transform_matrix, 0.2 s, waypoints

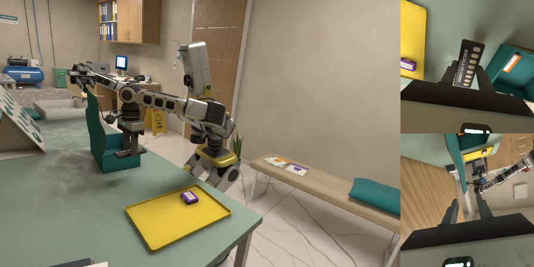R 571 -191 308, -2 97 -26, -100 -2 0, 41. L 502 225 135, 1 0 -100, 16 -99 0, 44. Base. Camera 748 975 476, -57 -76 -31, -82 57 10
right matrix: 0.005 -1.000 -0.017 0.571 -0.256 -0.017 0.967 -0.191 -0.967 0.000 -0.256 0.308; gripper: 0.041
left matrix: 0.986 0.164 0.006 0.502 0.164 -0.986 0.004 0.225 0.007 -0.003 -1.000 0.135; gripper: 0.044
base: 0.000 0.000 0.000

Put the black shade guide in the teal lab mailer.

right matrix: 0.004 -1.000 -0.016 0.571 -0.255 -0.017 0.967 -0.191 -0.967 0.000 -0.255 0.308
left matrix: 1.000 0.020 0.005 0.503 0.020 -1.000 -0.001 0.164 0.005 0.001 -1.000 0.135; gripper: 0.033
